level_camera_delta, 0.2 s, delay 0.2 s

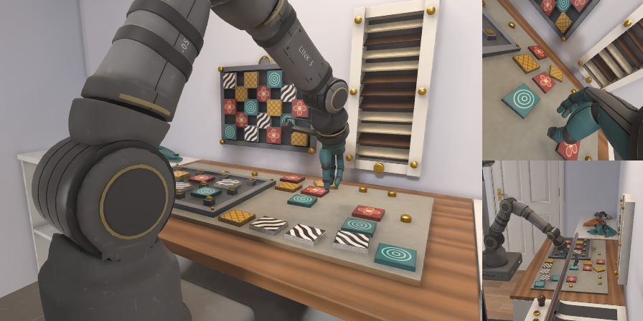R 195 194 671, -2 100 -3, 55 4 84, 29, tips 13 19 104, 18 60 105, 4 60 105. Base. Camera 270, 0 21 98, 100 1 0

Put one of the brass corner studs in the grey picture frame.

R615508444503500498502t500499500i500502500m500501500 B500500500
